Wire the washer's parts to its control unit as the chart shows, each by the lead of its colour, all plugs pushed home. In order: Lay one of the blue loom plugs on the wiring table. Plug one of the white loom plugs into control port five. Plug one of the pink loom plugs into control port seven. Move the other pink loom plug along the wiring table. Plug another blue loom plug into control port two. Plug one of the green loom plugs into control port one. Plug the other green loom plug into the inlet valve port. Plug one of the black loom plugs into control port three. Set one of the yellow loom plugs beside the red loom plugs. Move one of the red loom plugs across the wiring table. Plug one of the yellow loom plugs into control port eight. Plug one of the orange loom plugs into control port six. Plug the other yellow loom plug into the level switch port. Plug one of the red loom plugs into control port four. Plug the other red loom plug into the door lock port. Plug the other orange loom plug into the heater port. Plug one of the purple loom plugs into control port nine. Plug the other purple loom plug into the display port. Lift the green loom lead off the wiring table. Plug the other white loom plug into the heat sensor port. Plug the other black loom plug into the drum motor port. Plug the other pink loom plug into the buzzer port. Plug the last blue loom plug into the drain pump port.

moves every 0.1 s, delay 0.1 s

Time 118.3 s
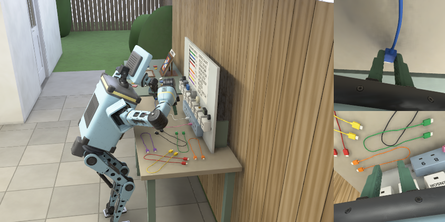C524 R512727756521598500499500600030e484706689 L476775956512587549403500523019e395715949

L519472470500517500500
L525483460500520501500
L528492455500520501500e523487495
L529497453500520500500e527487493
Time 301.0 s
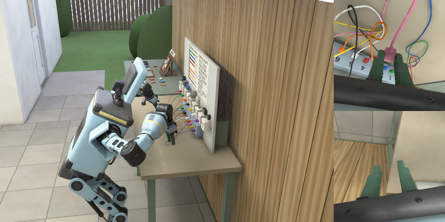C524 R504727655518598510451500587030e457704590 L483749827544586525451500587019e410720868

L524493452500524500500
L526494452499519500500e545493489
L527494453499513500500e549491484
L529494455500508499500e552491479
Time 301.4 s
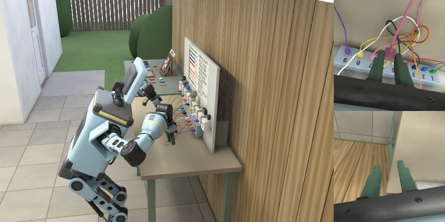C524 R504727655518598510451500587030e457704590 L494746806549586510481500598019e430717863

L530495457e551491475
L531495458
L531495458500500500500
L531496458
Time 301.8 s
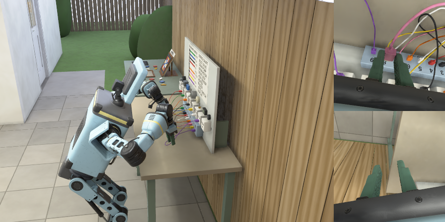C524 R504727655518598510451500587030e457704590 L507744787550586507486500599019e452714850

L531495457
L531495458
L531495457
L531495458
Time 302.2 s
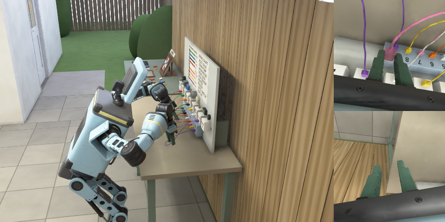C524 R504727655518598510451500587030e457704590 L520742768549587507486500599019e468711832

L531495458
L531495458
L531496459
L531498465
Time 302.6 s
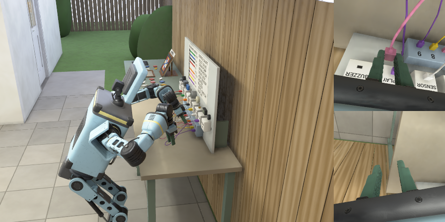C524 R504727655518598510451500587030e457704590 L533740749549587507486500599019e477709812

L530501472500500498500
L525504485
L518506495
L510505500
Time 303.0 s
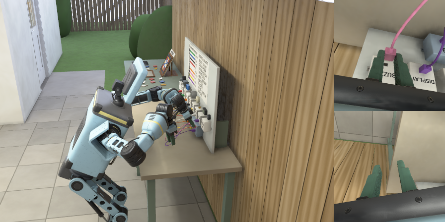C524 R504727655518598510451500587030e457704590 L544741739550586508486500599019e480709801

hold
hold
hold
L502499502
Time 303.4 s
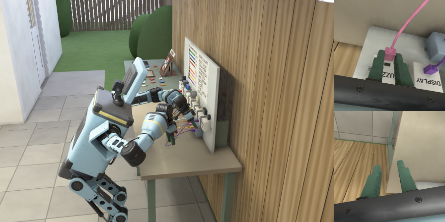C524 R504727655518598510451500587030e457704590 L546742739551586507486500599019e480710801

L505499504
L508499504
L510500503
L509500501
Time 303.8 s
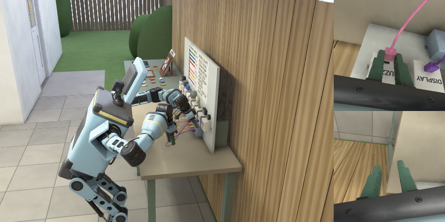C524 R504727655518598510451500587030e457704590 L549742740550586507486500599019e480710800

L509500501
L510500501
L512500502
L514500502
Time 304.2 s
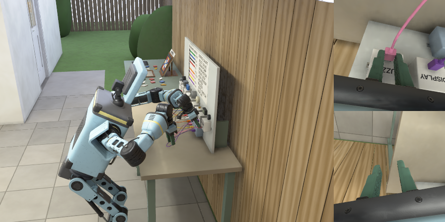C524 R503727655518598510451500587030e457704590 L552742741549587507486500599019e481710798

L514500502500500498500
L507500502
L501500501
L499500500
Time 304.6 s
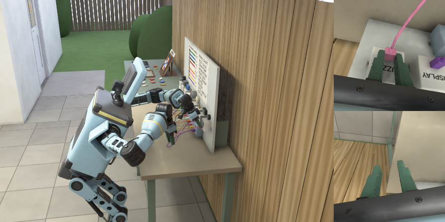C524 R504727655518598510451500587030e457704590 L553742741550586507486500599019e481710798

L499500500
hold
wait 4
L498500500
hold
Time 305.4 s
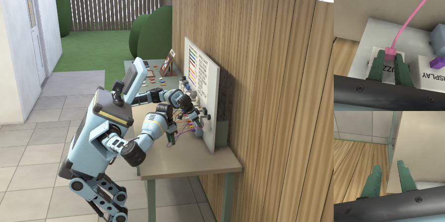C524 R504727655518598510451500587030e457704590 L553742741551586507486500599019e481710798

hold
L500500500500500500500
hold
hold
hold
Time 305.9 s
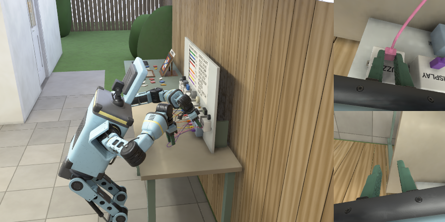C524 R504727655518598510451500587030e457704590 L553742741551586507486500599019e481710798

L499500500500500500511
hold
hold
hold
L498497500
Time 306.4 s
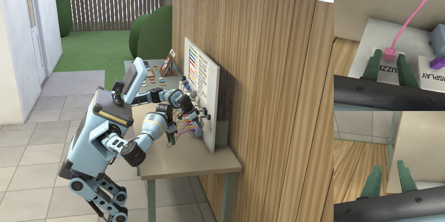C524 R504727655518598510451500587030e457704590 L553742741551586507486500599030e481710798

L492491499500500501500
L482486497
L471485496
L465488495
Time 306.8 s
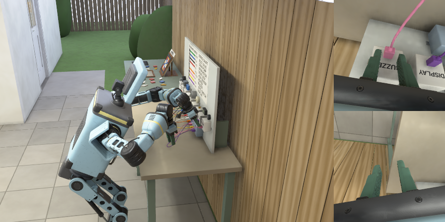C524 R504727655518598510451500587030e457704590 L548738740551586507486500599030e480707801

L464492494
L468495495
L476498496
L485500498
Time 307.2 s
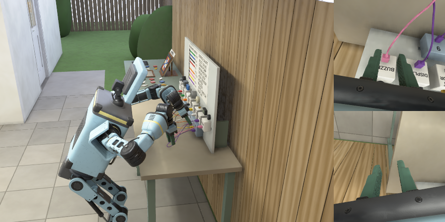C524 R504727655518598510451500587030e457704590 L533734738551586507486500599030e478705805

L493500499
hold
hold
hold
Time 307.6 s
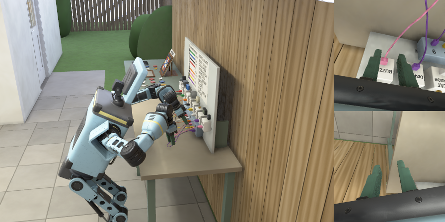C524 R504727655518598510451500587030e457704590 L530734738551586507486500599030e478704805

hold
hold
L500500499
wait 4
B500501500
B500504500
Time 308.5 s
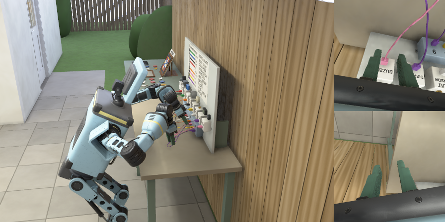C524 R504727655518598510451500587030e457704590 L530734737551586507486500599030e478704805

B500506500
B499508500
B499509500
L500500500 B499512500
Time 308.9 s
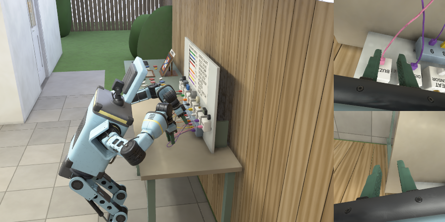C524 R503727659518598510451500587030e456704594 L530734741551586507486500599030e478704808

B499514500
B499516500
B499517500
B499519500
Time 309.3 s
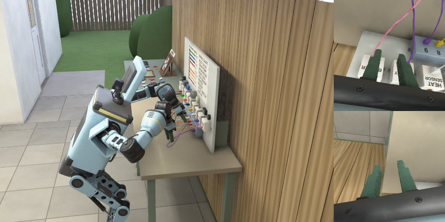C524 R502727665518598510451500587030e455704600 L529734747551586507486500599030e476704815

B499521500
B499523499
B498524499
B498526500
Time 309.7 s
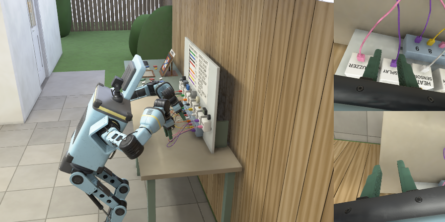C524 R500727675518598510451500587030e452704610 L527734757551586507486500599030e475704824

B498527500
B498529500
B498530500
B498532500
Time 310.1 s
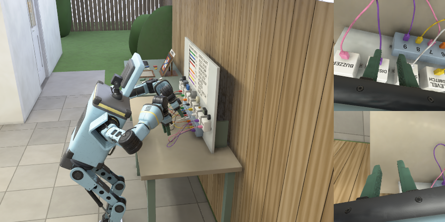C524 R497727687518598510451500587030e450704622 L524734769551586507486500599030e472704837

B498533500
B498534500
B498535500
B498536499
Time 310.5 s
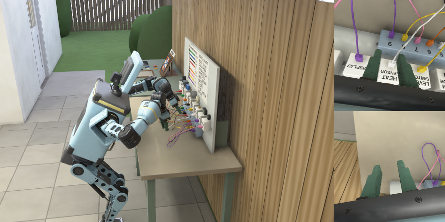C524 R494727702518598510451500587030e447704637 L521734784551586507486500599030e469704851

B498537499
B498538500
B497539500
B497539500
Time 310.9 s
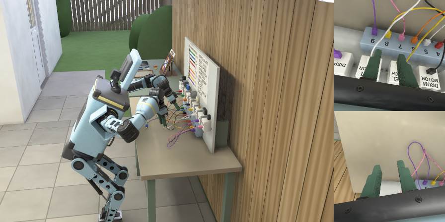C524 R491727718518598510451500587030e444704653 L518734800551586507486500599030e466704867

B498539500
B498540500
B497541499
B497540499
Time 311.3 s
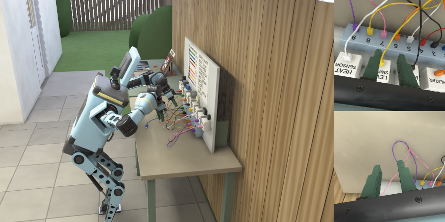C524 R487727735518598510451500587030e440704670 L515734817551586507486500599030e463704884

B497541500
B498541500
B498541500
B498540500
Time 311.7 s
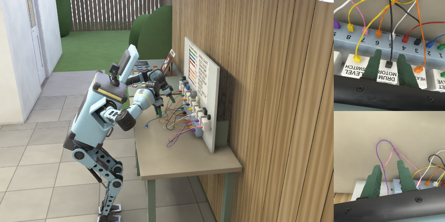C524 R484727752518598510451500587030e437704687 L511734834551586507486500599030e459704902

B497540500
B497539500
B497538499
B498538499
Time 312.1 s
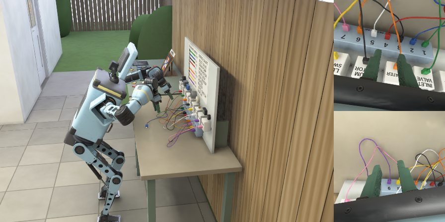C524 R480727769518598510451500587030e433704704 L508734851551586507487500599030e456704919

B498538500
B498537500
B498536500
B498534500
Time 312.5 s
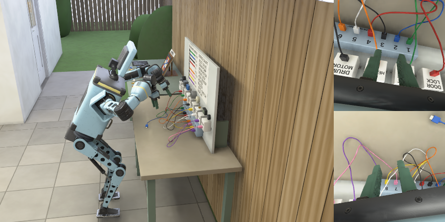C524 R477727785518598510451500587030e430704720 L505734867551586507487500599030e453704934

B497533500
B497532500
B498531500
B499530499
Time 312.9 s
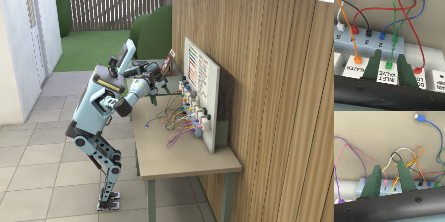C524 R474727799518598510451500587030e427704734 L502734881551586507487500599030e450704948

B499529499
B498527500
B498525500
B498523500
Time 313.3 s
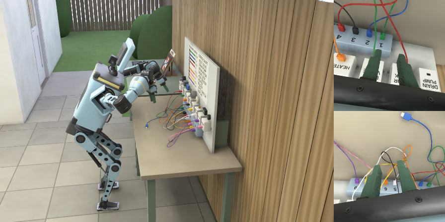C524 R472727811518598510451500587030e425704746 L499734893551586507487500599030e448704960

B499522500
B499520500
B499518500
B499516500
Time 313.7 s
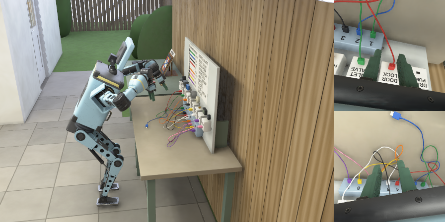C524 R470727819518598510451500587030e423704754 L498734901551586507487500599030e446704969

B499515500
B499513500
B499511500
B499508500
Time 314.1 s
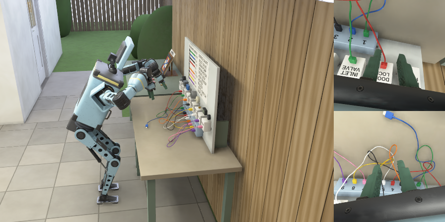C524 R469727825518598510451500587030e422704760 L497734907551586507487500599030e445704974

B500506500
B500504500
B500503500
hold
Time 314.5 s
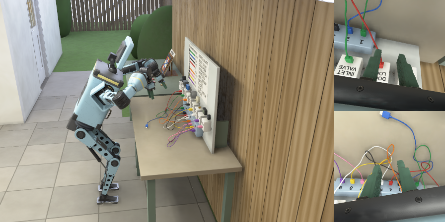C524 R469727827518598510451500587030e421704762 L496734909551586507487500599030e445704976

hold
hold
R500504500500506499500 L495499509500501501500
R499509502499512499500 L488498519500503502500
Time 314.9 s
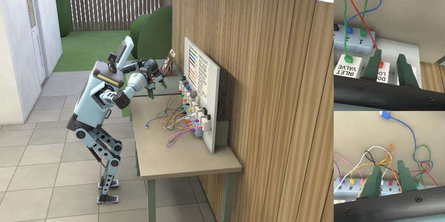C524 R469727827519598509454500589030e421704762 L496734910550586507487500599030e444704978

R498513504499518498500 L482497531500504503500
R498516504499523497500 L477497537500505505500
R497519503499527497500 L474496542500505506500
R497521503498528497500 L473495544500506506500
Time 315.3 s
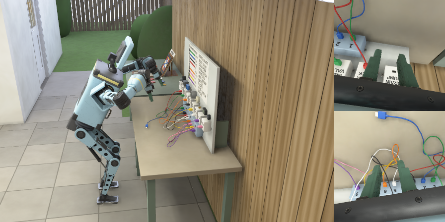C524 R468734828524597500486503599030e422705763 L486733925546589503495499600030e438705994

R496521503498529497500e508496506 L473495545500506506500
R496520503499530497500e509494508 L472496546500506506500
R496520503499529497500e512496510 L472495546501506505500
R496521503498529498500e515496512 L472495546501506506500
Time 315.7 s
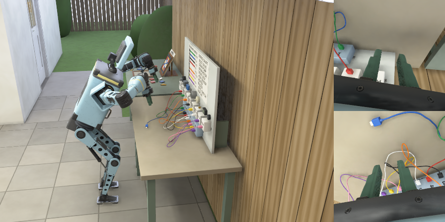C524 R466743829526596486530506595030e427703766 L475731945539592500504498600030e427708999

R495520503498529498500 L473495545500506506500
R495520503497529498500 L473495545500506506500
R494521503497529499500 L472495546500506506500
R494521504497529499500 L472495546500506506500
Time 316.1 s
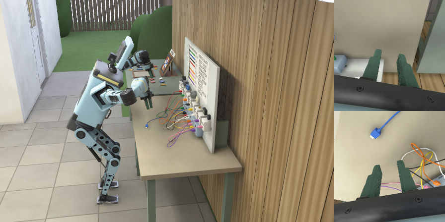C524 R464752831519594472568508573030e435702772 L463728965531595497513499599030e411711999

R494521504496529500500e519499518 L472495545501506505500
R494520504496530500500e517497517 L473495544501505505500
R494520504497530500500 L475496542500505505500
R493520504497528500500 L478496536500505505500
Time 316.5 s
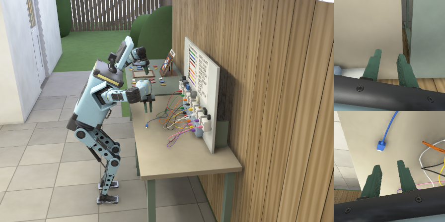C524 R462761833505592461592511537030e442702779 L451726985524597495522500598030e394714999

R493519504496526500500e511496514 L483497528500503504500
R495516503497523499500e507492512 L489498518501502503500
R497512503498517499500 L494499509
R498508502499511500500
